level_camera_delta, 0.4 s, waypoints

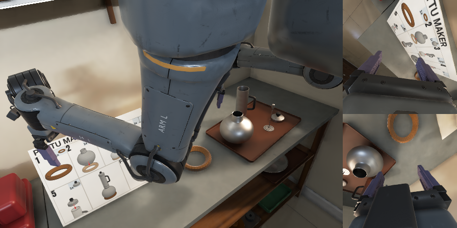R 94 488 747, -14 99 9, -99 -14 -2, 94. L -358 391 437, -2 100 4, 25 -3 97, 94. Base. Camera 712, -7 57 82, 99 12 0

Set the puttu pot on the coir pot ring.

R536507512497554508500 L500500500 B500500500
